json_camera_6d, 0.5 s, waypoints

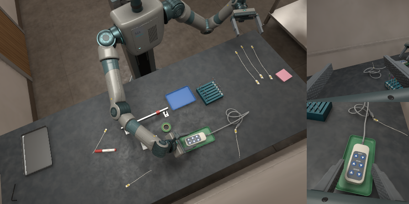R 219 226 1125, 72 -2 70, 43 80 -41, 68. L 564 -406 1118, 8 93 -36, -100 9 1, 128. Base. Camera 1194, -10 -42 -90
{"right": {"position": [0.219, 0.226, 1.125], "rotation": [0.551, -0.597, -0.583, 0.430, 0.802, -0.414], "gripper": 0.068}, "left": {"position": [0.564, -0.406, 1.118], "rotation": [-0.040, -0.356, -0.934, -0.996, 0.093, 0.008], "gripper": 0.128}, "base": [0.000, 0.000, 0.000]}

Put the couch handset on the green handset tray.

{"right": {"position": [0.167, 0.180, 1.049], "rotation": [0.553, -0.504, -0.663, 0.278, 0.862, -0.424], "gripper": 0.090}, "left": {"position": [0.563, -0.406, 1.118], "rotation": [-0.042, -0.356, -0.934, -0.996, 0.093, 0.009], "gripper": 0.128}, "base": [0.000, 0.000, 0.000]}
